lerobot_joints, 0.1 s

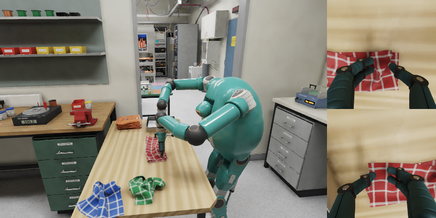R joints 82 52 -85 109 81 -73 -8, 410 -133 41, 1 2 -100, 13 99 2, 24, tips 0 -21 146, 12 20 147, -12 20 147. L joints 69 41 -64 99 -107 88 155, 436 92 42, -1 -4 -100, 7 100 -4, 33, tips 0 26 145, 12 -24 147, -12 -24 147. Torso joints 482. Base. Camera 526 1110 668, -10 -94 -32, -99 11 -2
{"right_j1.pos": 81.6, "right_j2.pos": 52.5, "right_j3.pos": -84.6, "right_j4.pos": 108.7, "right_j5.pos": 80.6, "right_j6.pos": -72.7, "right_j7.pos": -7.9, "right_grip.pos": 19, "right_thumb_x.pos": 0.0, "right_thumb_y.pos": -21.2, "right_thumb_z.pos": 145.8, "right_index_x.pos": 11.5, "right_index_y.pos": 20.0, "right_index_z.pos": 146.6, "right_middle_x.pos": -11.5, "right_middle_y.pos": 20.3, "right_middle_z.pos": 146.8, "left_j1.pos": 68.9, "left_j2.pos": 40.9, "left_j3.pos": -63.7, "left_j4.pos": 99.1, "left_j5.pos": -107.4, "left_j6.pos": 88.4, "left_j7.pos": 155.1, "left_grip.pos": 26, "left_thumb_x.pos": 0.0, "left_thumb_y.pos": 25.5, "left_thumb_z.pos": 145.4, "left_index_x.pos": 11.5, "left_index_y.pos": -24.4, "left_index_z.pos": 146.7, "left_middle_x.pos": -11.5, "left_middle_y.pos": -24.5, "left_middle_z.pos": 146.6, "t1.pos": 481.8, "forward.pos": 0.0, "left.pos": 0.0, "turn_left.pos": 0.0}

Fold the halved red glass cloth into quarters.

{"right_j1.pos": 80.5, "right_j2.pos": 51.9, "right_j3.pos": -85.1, "right_j4.pos": 107.9, "right_j5.pos": 79.3, "right_j6.pos": -71.8, "right_j7.pos": -7.7, "right_grip.pos": 19, "right_thumb_x.pos": 0.0, "right_thumb_y.pos": -21.9, "right_thumb_z.pos": 145.8, "right_index_x.pos": 11.5, "right_index_y.pos": 19.6, "right_index_z.pos": 146.5, "right_middle_x.pos": -11.5, "right_middle_y.pos": 19.9, "right_middle_z.pos": 146.8, "left_j1.pos": 68.0, "left_j2.pos": 40.6, "left_j3.pos": -64.3, "left_j4.pos": 98.7, "left_j5.pos": -108.4, "left_j6.pos": 87.5, "left_j7.pos": 154.7, "left_grip.pos": 26, "left_thumb_x.pos": 0.0, "left_thumb_y.pos": 25.5, "left_thumb_z.pos": 145.4, "left_index_x.pos": 11.5, "left_index_y.pos": -24.0, "left_index_z.pos": 146.7, "left_middle_x.pos": -11.5, "left_middle_y.pos": -24.1, "left_middle_z.pos": 146.6, "t1.pos": 481.8, "forward.pos": 0.0, "left.pos": 0.0, "turn_left.pos": 0.0}
